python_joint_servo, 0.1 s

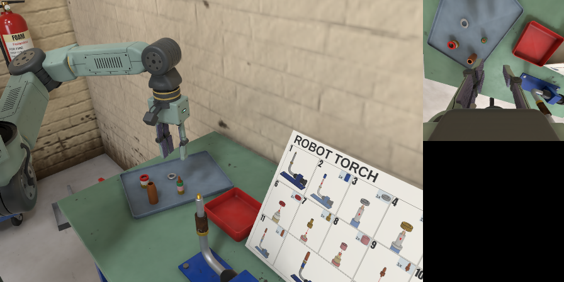R joints -45 105 73 121 69 96 97, 591 -126 184, 0 0 -100, 5 -100 0, 39. Torso joints 617. Base. Camera -3 -650 673, 71 49 -51, 53 -84 -7
arm.servo_j([-0.781, 1.831, 1.274, 2.115, 1.199, 1.680, 1.694])
arm.gripper.move(0.039)
torso.move(0.617)
base.move(0.000, 0.000, 0.000)

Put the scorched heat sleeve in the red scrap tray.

arm.servo_j([-0.686, 1.881, 1.219, 2.127, 1.119, 1.684, 1.608])
